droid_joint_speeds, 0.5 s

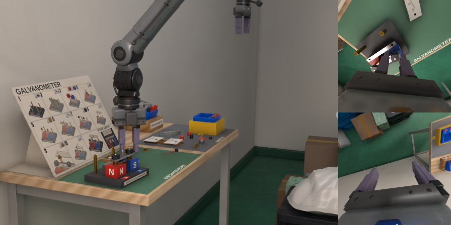R joints -30 108 15 103 -70 11 112, 392 -525 427, 0 0 -100, 0 100 0, 94. L joints 30 68 -77 68 -42 -3 -137, 312 576 89, 0 0 -100, -69 -72 0, 30. Torso joints 727. Base. Camera -483 1720 452, 49 -85 -18, -87 -50 1

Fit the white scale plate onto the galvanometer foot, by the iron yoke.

[0.00, 0.00, 0.00, 0.00, 0.00, 0.00, 0.00, 0.00, 0.02, 0.04, 0.09, 0.22, -0.12, -0.15, 0.40, 0.42, 0.000, 0.000, 0.000, 0.000]
